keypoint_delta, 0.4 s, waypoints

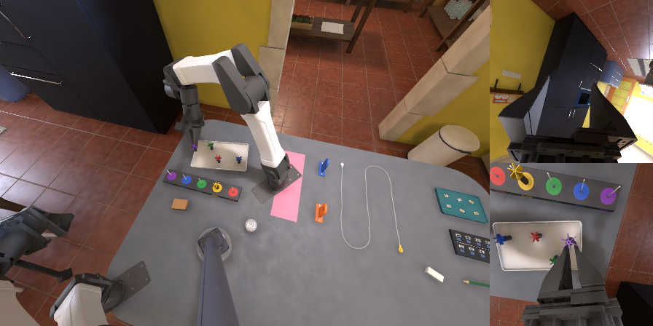R -183 540 394, -3 93 -37, -99 -7 -9, 11. L -520 518 111, -26 50 83, -91 15 -38, 75. Camera 629, 0 86 51, 100 0 0

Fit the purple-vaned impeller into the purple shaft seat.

R412500432493487473502491483
